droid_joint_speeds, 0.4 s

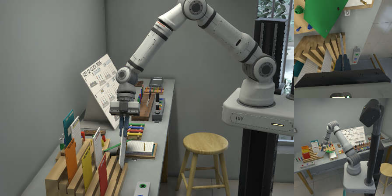R joints 50 45 97 54 40 66, 539 -393 928, 52 20 -83, -35 94 1, 4. Torso joints 554. Base. Camera 1723 303 1531, -85 -43 -32, -45 89 0

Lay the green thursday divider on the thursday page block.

[-0.25, 0.02, -0.26, -0.88, -0.01, 1.01, 0.96, 0.000, 0.000, 0.000, 0.000]
